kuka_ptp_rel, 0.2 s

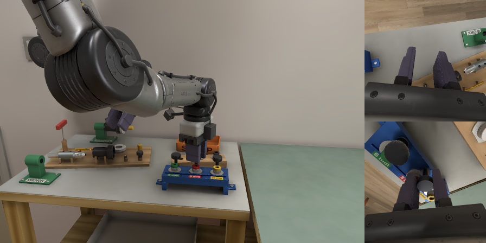R joints 19 3 -60 73 18 -80 93, 367 27 84, 0 0 -100, 62 79 0, 24. L joints -22 17 -19 109 55 -93 78, 157 103 157, -41 -62 -67, -83 55 0, 31. Torso joints 711. Base. Camera 246 -599 385, 12 94 -31, 99 -13 0

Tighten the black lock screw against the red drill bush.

R: PTP_REL {A1 -3.37, A2 -2.39, A3 6.25, A4 0.02, A5 -5.20, A6 -1.14, A7 19.51}
R: GRIP(16.2)
